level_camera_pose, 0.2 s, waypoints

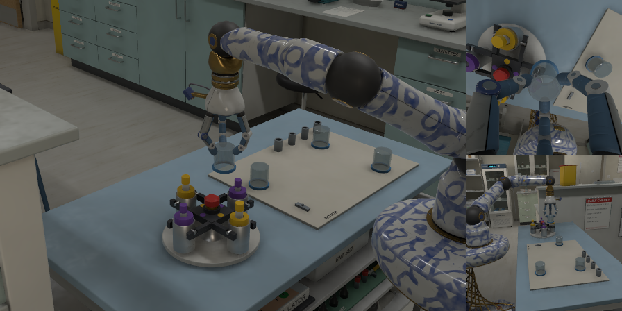R -3 580 1236, 1 100 0, 81 -1 58, 41, tips 0 -27 145, 25 14 145, -24 15 145. Base. Camera 764, 1 44 90, 100 -3 0
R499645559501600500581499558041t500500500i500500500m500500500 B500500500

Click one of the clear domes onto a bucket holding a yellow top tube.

R482641549500600500580500560026t500533482i459476470m538475470 B500500499
